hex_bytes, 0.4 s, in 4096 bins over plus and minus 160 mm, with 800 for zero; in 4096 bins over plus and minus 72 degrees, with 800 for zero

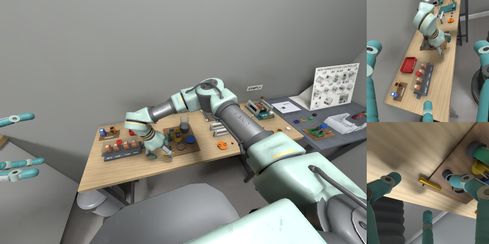R -93 535 338, 32 94 7, 88 -33 36, 81, tips 0 -54 147, 39 23 147, -41 23 147. L -371 260 167, 70 42 58, 67 -9 -74, 142, tips 0 82 147, 71 -41 147, -71 -41 147. Base. Camera 582, 0 70 72, 100 0 0

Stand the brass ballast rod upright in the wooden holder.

81C7EA82570C76B497AC88008AE8007567A28028AC7A5801800800800800800800000800800800800800800800800800800800800
